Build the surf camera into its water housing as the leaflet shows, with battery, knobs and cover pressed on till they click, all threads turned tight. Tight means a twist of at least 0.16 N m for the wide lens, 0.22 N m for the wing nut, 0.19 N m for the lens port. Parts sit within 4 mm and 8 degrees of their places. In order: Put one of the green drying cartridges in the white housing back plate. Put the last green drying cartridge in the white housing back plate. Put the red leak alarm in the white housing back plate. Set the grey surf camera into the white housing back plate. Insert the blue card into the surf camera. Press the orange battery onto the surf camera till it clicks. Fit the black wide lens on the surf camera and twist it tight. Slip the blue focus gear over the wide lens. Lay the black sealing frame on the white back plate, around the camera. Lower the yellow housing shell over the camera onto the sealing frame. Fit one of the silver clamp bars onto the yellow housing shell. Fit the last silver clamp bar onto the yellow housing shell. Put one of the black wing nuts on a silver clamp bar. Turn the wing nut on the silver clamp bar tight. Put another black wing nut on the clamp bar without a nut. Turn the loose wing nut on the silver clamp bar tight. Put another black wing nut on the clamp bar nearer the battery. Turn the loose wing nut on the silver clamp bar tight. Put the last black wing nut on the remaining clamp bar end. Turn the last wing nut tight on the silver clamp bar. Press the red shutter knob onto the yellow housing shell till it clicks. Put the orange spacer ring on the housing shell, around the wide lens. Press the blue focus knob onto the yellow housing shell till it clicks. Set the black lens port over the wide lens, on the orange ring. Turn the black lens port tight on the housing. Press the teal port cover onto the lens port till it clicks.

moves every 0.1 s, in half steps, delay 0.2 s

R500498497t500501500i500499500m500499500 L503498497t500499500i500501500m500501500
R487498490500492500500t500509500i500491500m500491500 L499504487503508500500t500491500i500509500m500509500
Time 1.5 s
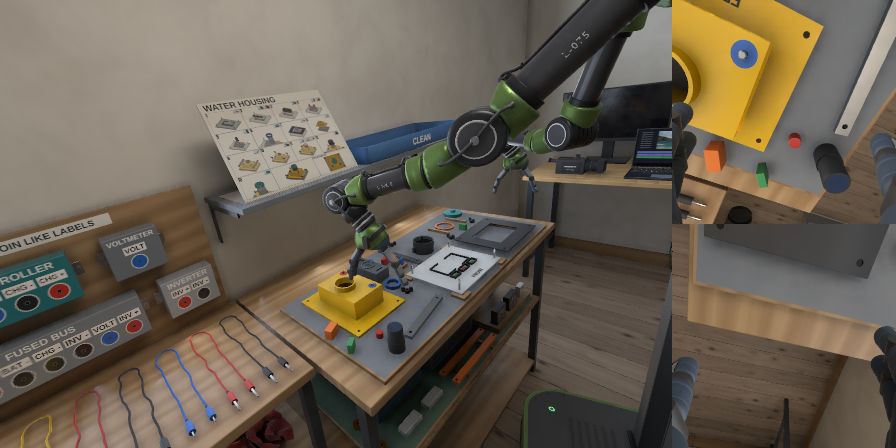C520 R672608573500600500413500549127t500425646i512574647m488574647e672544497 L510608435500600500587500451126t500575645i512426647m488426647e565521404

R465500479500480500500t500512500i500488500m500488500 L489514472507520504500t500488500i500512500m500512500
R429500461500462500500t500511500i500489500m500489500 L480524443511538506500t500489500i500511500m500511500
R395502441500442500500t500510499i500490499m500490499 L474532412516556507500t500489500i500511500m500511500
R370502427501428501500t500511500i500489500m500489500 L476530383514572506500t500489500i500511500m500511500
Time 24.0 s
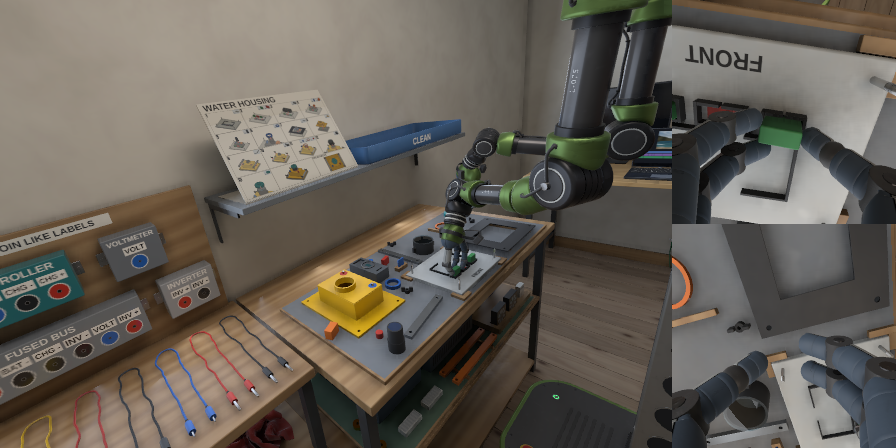C520 R608601531500600500552500415024t500479645i512520647m488520646e690549469 L573629470504600504429505430026t500522645i512475647m488482646e606549400

L417458569499572501500t500509500i500494500m500490500
L396474588500590503500
L381486596500600503500
L377494601500604503500
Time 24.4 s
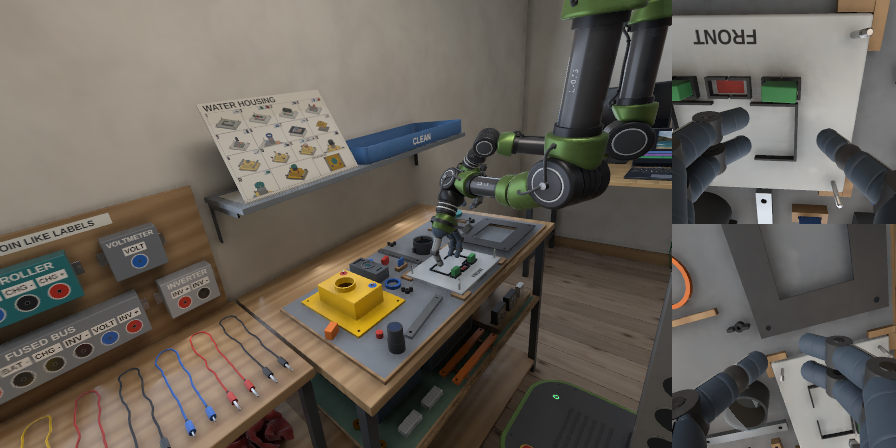C520 R608601531500600500552500415024t500479645i512520647m488520646e690549469 L565621477505600503413506451051t500535645i512466646m488467646e604548406

L376496602500606503500
L376500602501606504500
L380512598503602503500
L387526594504596504500
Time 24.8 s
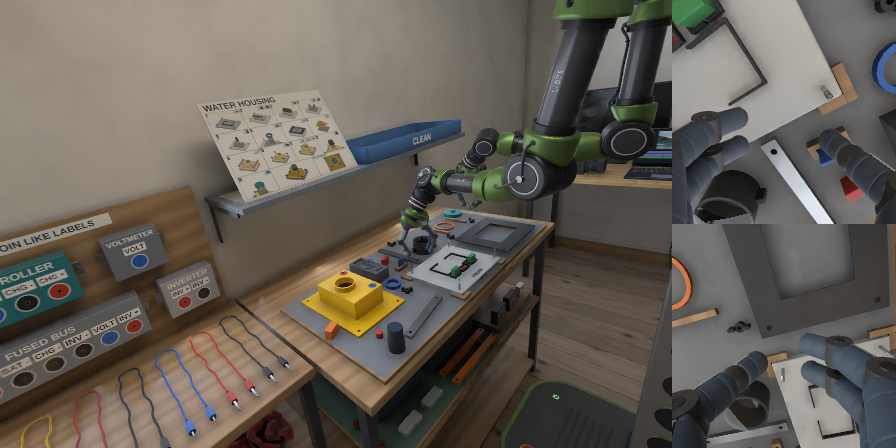C520 R608601531500600500552500415024t500479645i512520647m488520646e690549469 L545620493506600499400506506052t500535645i512465647m488466646e596545419

L407534577504580504500
L428532558504560504500
L458522534503536503500
L479510516
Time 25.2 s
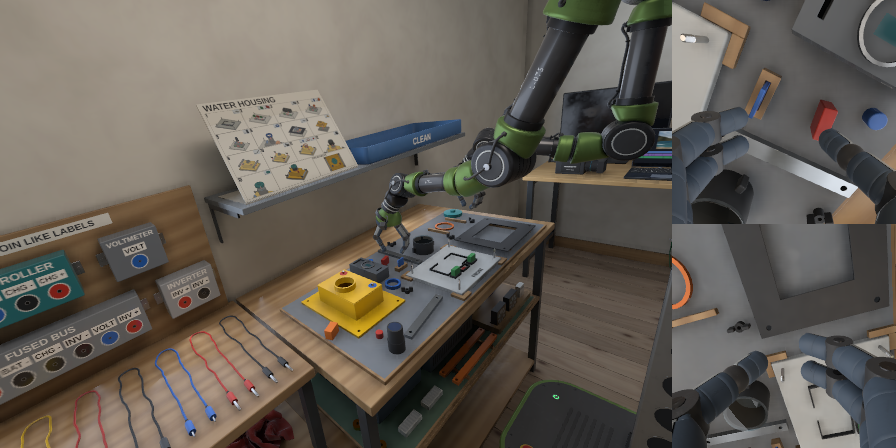C520 R608601531500600500552500415024t500479645i512520647m488520646e690549469 L528624508503600497416505554052t500535645i512465647m488466646e584538432

hold
hold
hold
hold
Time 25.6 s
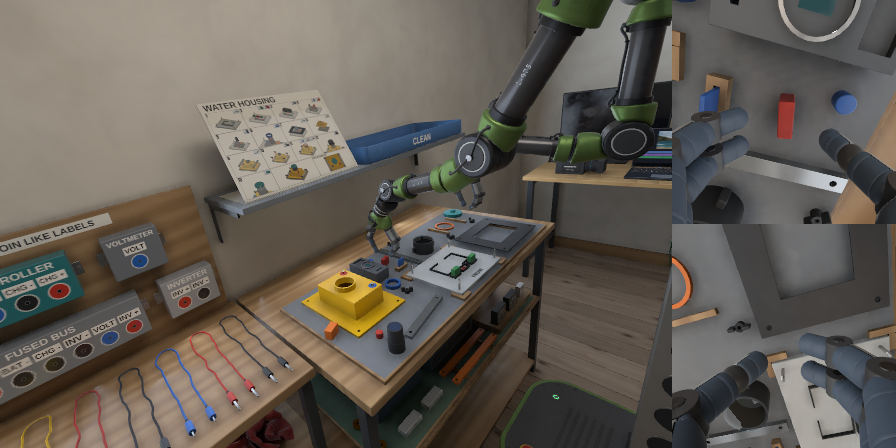C520 R608601531500600500552500415024t500479645i512520647m488520646e690549469 L524626511502600497423504563052t500535645i512465647m488466646e581536435

L500510500501498499500t500495500i500505500m500504500
L500520500501494499500
L500530497i500505500m500504500
L500532497t500496500i500505500m500504500
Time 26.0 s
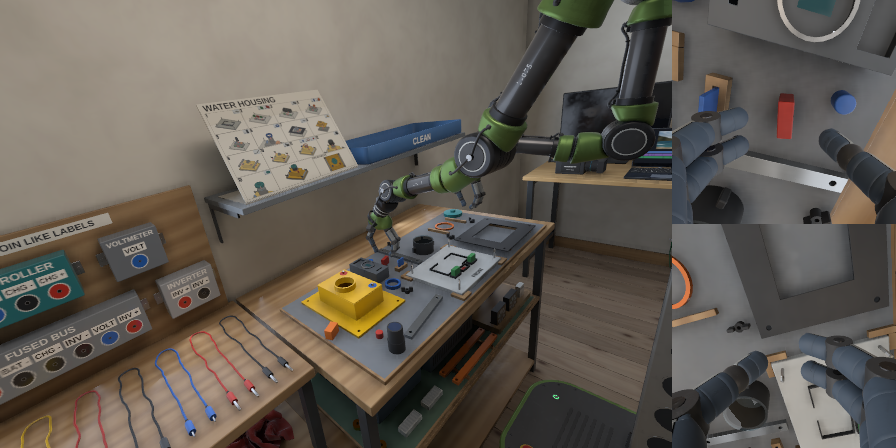C520 R608601531500600500552500415024t500479645i512520647m488520646e690549469 L524627511503600498422503563048t500533645i512467647m488468646e580536436

L500530497500498500500t500496500i500505500m500504500
L501524499t500496500i500505500m500504500
L503518497t500496500i500505500m500504500
Lt500496500i500505500m500504500
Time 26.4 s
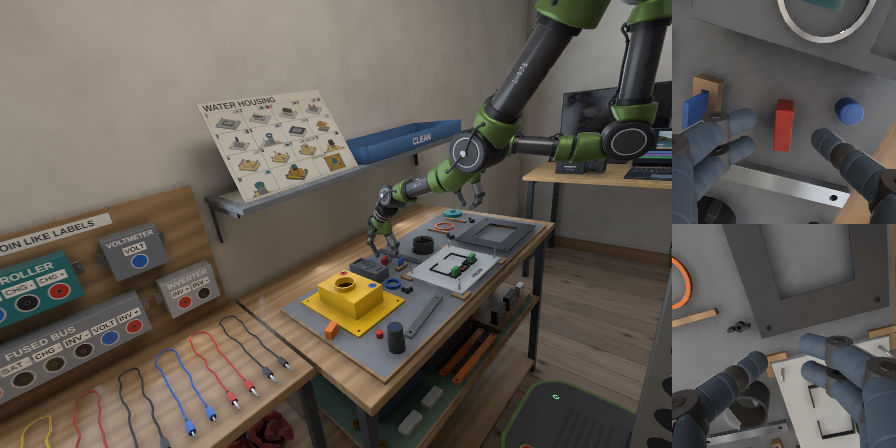C520 R608601531500600500552500415024t500479645i512520647m488520646e690549469 L523632511503600498421504561038t500528645i512473647m488472646e578533439

Lt500496500i500505500m500504500
Lt500496500i500505500m500504500
Lt500496500i500505500m500504500
Lt500496500i500505500m500504500
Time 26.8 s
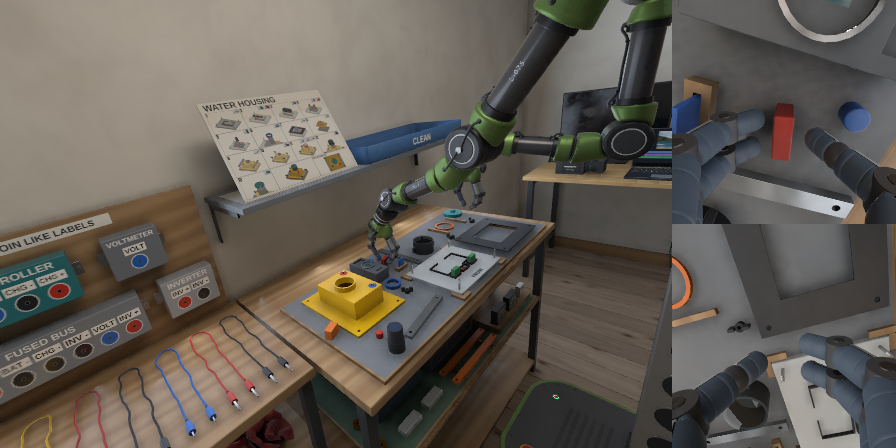C520 R608601531500600500552500415024t500479645i512520647m488520646e690549469 L523634511503600498421504561028t500523645i512479647m488477646e577532441

Lt500496500i500505500m500504500
Lt500496500i500505500m500504500
Lt500496501i500505500m500504501
Lt500496501i500505500m500504501
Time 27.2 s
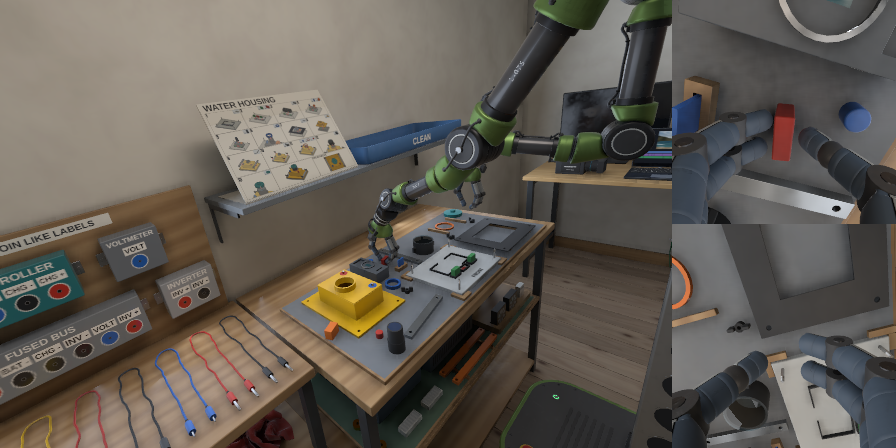C520 R608601531500600500552500415024t500479645i512520647m488520646e690549469 L523634511503600498421504561018t500518645i512485647m488482646e577532441

Lt500495500i500505500m500504500
Lt500499500i500501500m500506500
Lt500498499i500502499m500501499
Lt500493497i500506497m500504498
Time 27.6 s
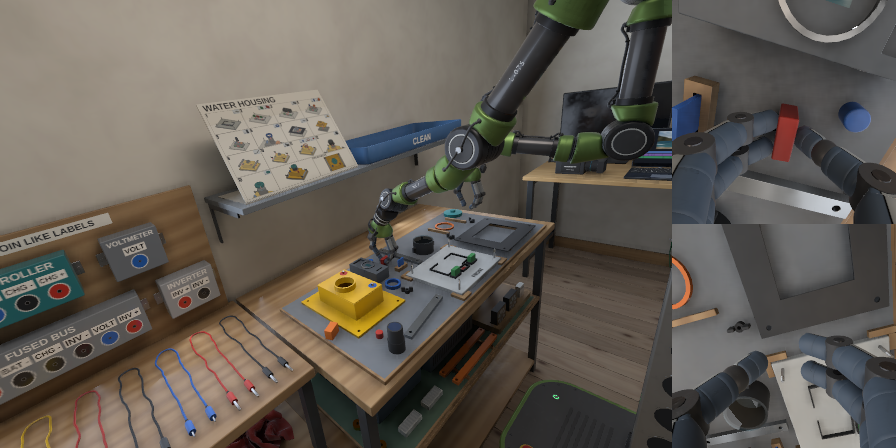C520 R608601531500600500552500415024t500479645i512520647m488520646e690549469 L523634511503600498421504561011t500515646i512488647m488485647e577532440

Lt500488495i500509496m500507497
Lt500485494i500511496m500510496
L500496497i500511496
Lt500487495
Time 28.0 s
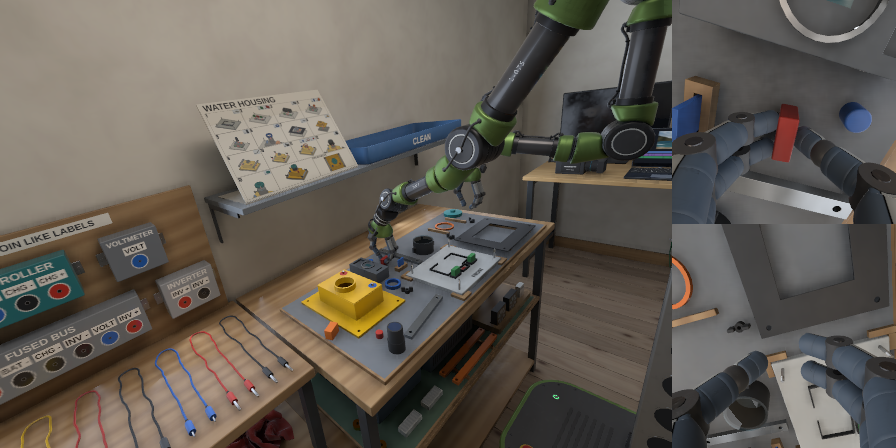C520 R608601531500600500552500415024t500479645i512520647m488520646e690549469 L523634511503600498421504561009t500514645i512489647m488486646e577532441

Li500512495
Lm500510496
hold
hold
L503490497
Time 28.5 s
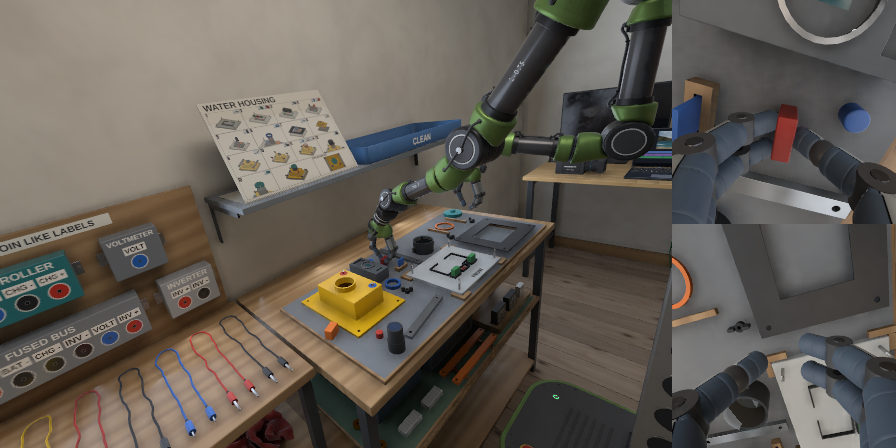C520 R608601531500600500552500415024t500479645i512520647m488520646e690549469 L523634511503600498421504561009t500513645i512488647m488486646e577532440

L506480497
L517456491
L534432483500502500500
L564414465500506500500
L590412449499508499500
